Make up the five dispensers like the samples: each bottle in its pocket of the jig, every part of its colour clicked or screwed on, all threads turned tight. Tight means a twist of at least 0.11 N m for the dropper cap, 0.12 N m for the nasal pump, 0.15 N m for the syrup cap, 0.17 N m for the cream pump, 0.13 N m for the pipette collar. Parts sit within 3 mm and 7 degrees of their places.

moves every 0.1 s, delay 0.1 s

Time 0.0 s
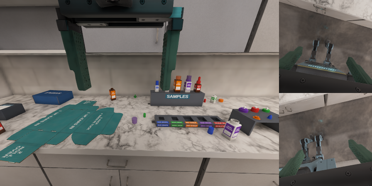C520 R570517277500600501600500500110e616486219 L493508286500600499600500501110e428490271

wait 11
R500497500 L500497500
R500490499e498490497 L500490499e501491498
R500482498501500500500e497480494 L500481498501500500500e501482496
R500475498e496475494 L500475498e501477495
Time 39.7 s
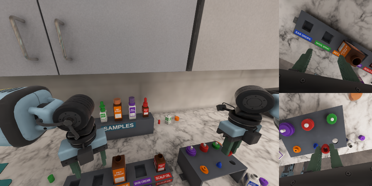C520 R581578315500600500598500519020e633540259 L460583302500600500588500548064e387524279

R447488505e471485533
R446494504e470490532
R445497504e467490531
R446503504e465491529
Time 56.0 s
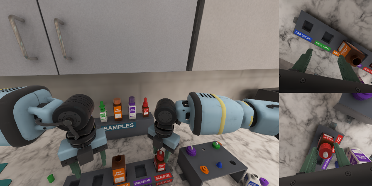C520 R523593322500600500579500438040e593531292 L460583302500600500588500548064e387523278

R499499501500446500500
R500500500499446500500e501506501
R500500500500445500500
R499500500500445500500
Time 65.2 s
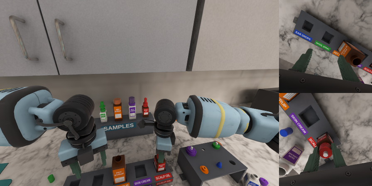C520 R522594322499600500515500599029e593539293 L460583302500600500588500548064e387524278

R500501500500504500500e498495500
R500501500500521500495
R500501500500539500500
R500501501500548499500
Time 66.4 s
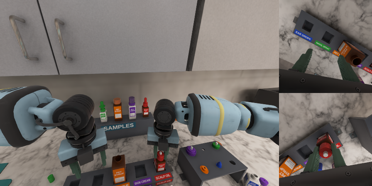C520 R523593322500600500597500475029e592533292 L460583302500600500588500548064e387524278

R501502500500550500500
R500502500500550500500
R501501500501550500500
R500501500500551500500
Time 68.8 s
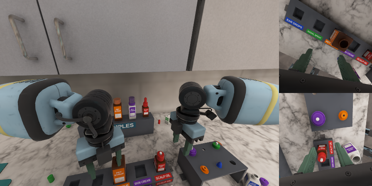C520 R542576319499600501532501405047e607523281 L476578299499600500588500548064e399519284

R545497494499481500500 L550502490
R545500494500482499500 L550505490
R545502494500482499500 L550505490500499499500e548496509
R545504493500481500500 L550506490e549498506
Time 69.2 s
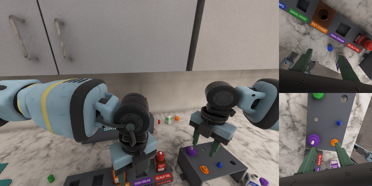C520 R562576316500600500556500417047e621528271 L498580295499600500588501548064e419517291

R544506493500482500500 L549507491e549501504
R541508494499483500500 L545508491e544503502
R532509496500486500500 L536506493
R522511497500491499500 L525506495
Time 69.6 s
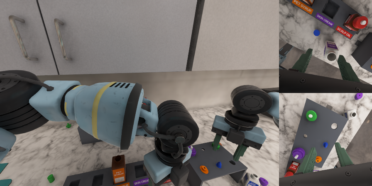C520 R580579313499600500576501435047e632534259 L518583291499600500588500548064e440517293

R511507498500495499500 L512503497
L503501499
hold
hold
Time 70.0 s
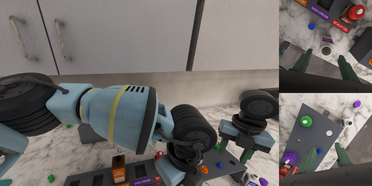C520 R585581312500600500580500440047e635536255 L523584290500600501587500548064e447518292

L501512502
L501524502499499500500
L501531501
L500531501500500500500
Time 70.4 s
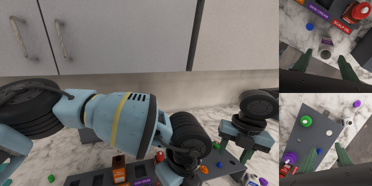C520 R585581312500600500580500440047e635536255 L523591290500600500587500549064e448520294

L500528500
L500523500
L500513500e501504501
Le502498499
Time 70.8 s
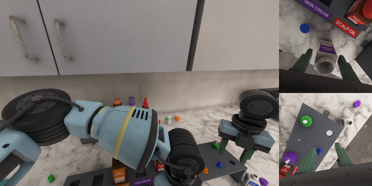C520 R585581312500600500580500440047e635536255 L523602290500600500587500549064e449527295

hold
hold
L500501500500500500475
hold
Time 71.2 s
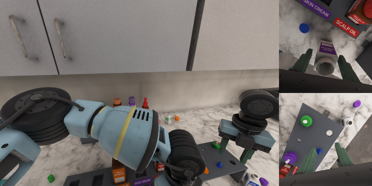C520 R585581312500600500580500440047e635536255 L523602290500600500587500549064e450526295

hold
hold
L499498500
L497488503500501500500
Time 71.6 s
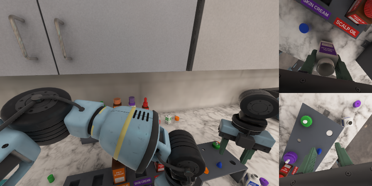C520 R585581312500600500580500440047e635536255 L523602290500600500587500549042e450526295

R499500500 L494477507500502500496
R491499499 L487471515500505500500
R481499497 L480470522500508500500
R470499495e491492513 L473478529500510500500
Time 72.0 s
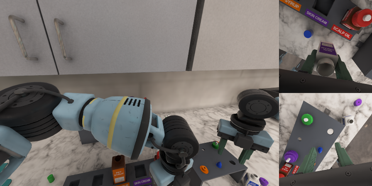C520 R582581312500600500580500440047e634536256 L519592295500600500590500544042e445523295

R463500493e487489517 L470488534500511500500
R461502493 L468497535500512500500
R464504493 L469502535500511501500
R471505495 L475503528500509501500
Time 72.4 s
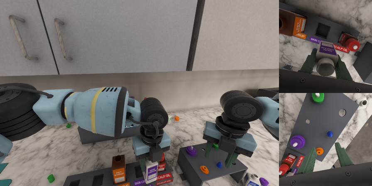C520 R565581309500600500580500440047e628532265 L504588311500600500596500527042e430524295

R480504496 L483503520500507500500
R490503498 L491502510
hold
hold
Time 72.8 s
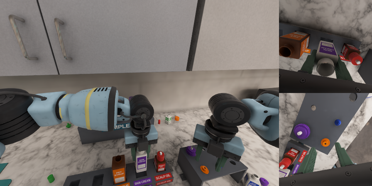C520 R559583308500600500580500440047e625531268 L500589316500600499598500520042e426526296

hold
hold
L500508500
L500516500e501503501
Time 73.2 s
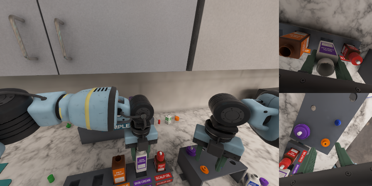C520 R559583308500600500580500440047e625532268 L500589316500600500598500521042e426526296

L500518500e501506502
L501514500e501506502
L500513500
L500512500
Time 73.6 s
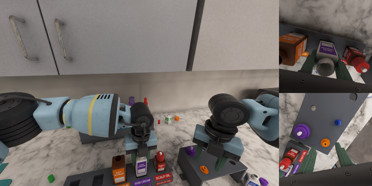C520 R559583308500600500580500440047e625532268 L500596316500600500598500521042e427529297

L500512500
L500510500
L500506500
hold
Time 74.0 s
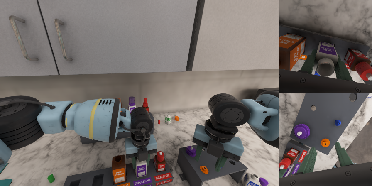C520 R559583308500600500580500440047e625532268 L500601316500600500598500521042e427532297

hold
L500502500500500500517
hold
hold
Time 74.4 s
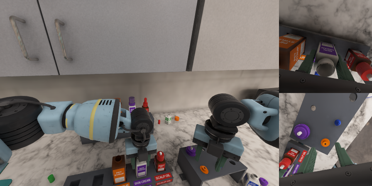C520 R559583308500600500580500440047e625532269 L500601316500600500598500521055e427532297

hold
L500494500
L500484500
L500474500
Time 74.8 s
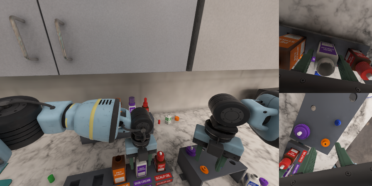C520 R559583308500600500580500440047e625532268 L500600316500600500598500521059e427531297

L500466499
L500466499
L500473500
R500500500 L500483501
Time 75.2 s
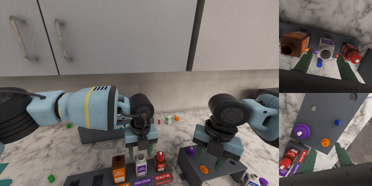C520 R559583308500600500580500440047e625532269 L500585316500600500598500521059e426525295

L500493500
hold
hold
L500500500
R500504500500500500486
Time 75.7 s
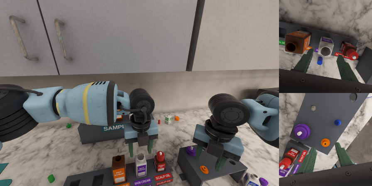C520 R559583308500600500580500440047e625532268 L500583316500600500598500521059e426524295

R500512501
R500517501
R500517500
R500511500
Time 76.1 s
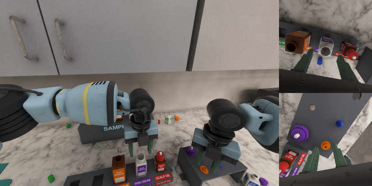C520 R559588308500600500580500440033e625534269 L500583316500600500598500521059e426524295

R499505500
R499501500
hold
hold
R500500500500500500467
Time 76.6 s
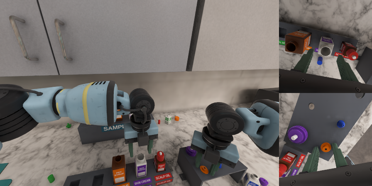C520 R559590308500600500580500440033e625535269 L500583316500600500598500521059e426524295

hold
hold
hold
hold
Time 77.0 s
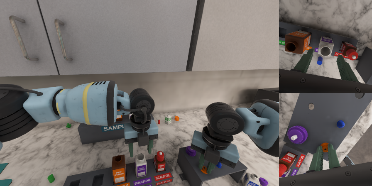C520 R559590308500600500580500440013e625535269 L500583316500600500598500521059e426524295

hold
R499494500 L494497500
R498485500 L484491501e485493495
R492479501e494487503 L471488501e474492492
R482480501 L459490501e463494489
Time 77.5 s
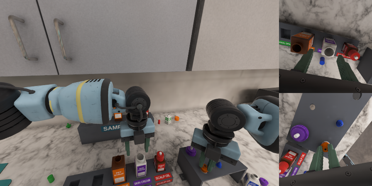C520 R559586308500600500580500440013e624534269 L495581316500600500598500521059e423522294

R471483502 L451493501
R461486502 L448496501
R454488502 L448497501
R451489502e460485525 L448499501
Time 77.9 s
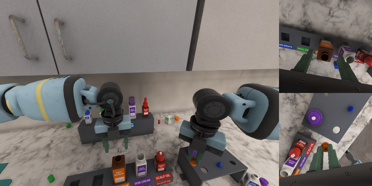C520 R545579309500600500580500440013e616528276 L474578316500600500598500521059e406522288

R450490503e457485523 L448502501500500501500
R450490503e457487520 L448505501
R450492503e456490518 L450508501e465508476
R450494503e454492516 L451509501
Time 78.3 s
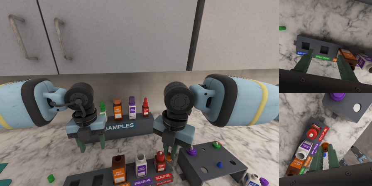C520 R523574310500600500580500440013e598521286 L452579317500600500598500521059e388525279

R450495502 L457508501
R451497502 L468508501
R458498502 L481505501
R469499502 L492502501
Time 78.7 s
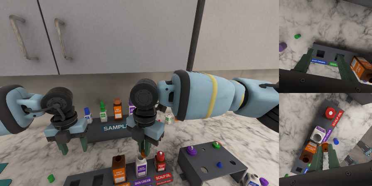C520 R502572311500600500580500440013e578519292 L436583317500600500598500520059e376529270

R481499501 L499500500
R492500501
hold
hold
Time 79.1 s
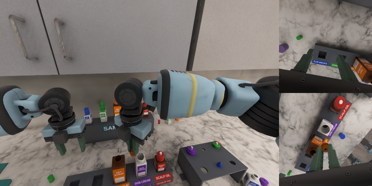C520 R495572312500600500580500440013e569519294 L435583317500600500598500520059e375530269

R501500500
B501498504
B502492515
B504484530
B507477544
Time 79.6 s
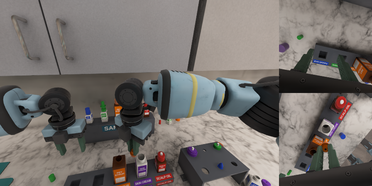C520 R495572312500600500580500440013e570519294 L435583317500600500598500520059e376530269

B509472553
B510470557
B510471556
B509474550
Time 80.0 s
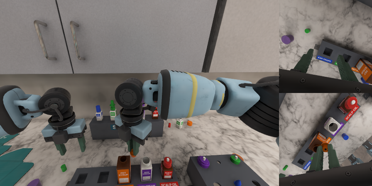C520 R495572312500600500580500440013e569519294 L435583317500600500598500521059e375530269

B506479539
B504487525
B501495511
B500495510
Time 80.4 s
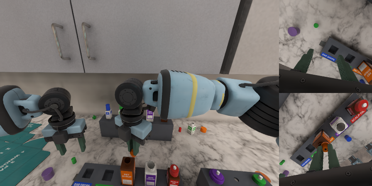C520 R495572312500600500580500440013e568519293 L435583317500600500598500520059e374530269

B500489522
B500480537
B500473548
B500469555
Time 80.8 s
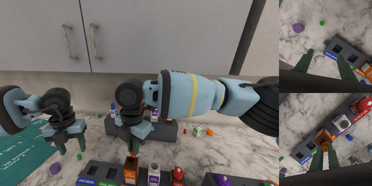C520 R495572312500600500580500440013e570519293 L435583317500600500598500521059e376530269

B501468556
B501471553
B500475545
B500482533
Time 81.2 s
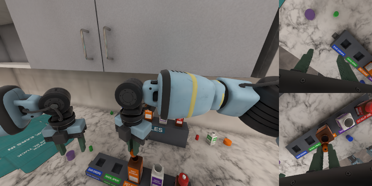C520 R495572312500600500580500440013e569519294 L435583317500600500598500521059e375530269

B500490518
hold
hold
hold
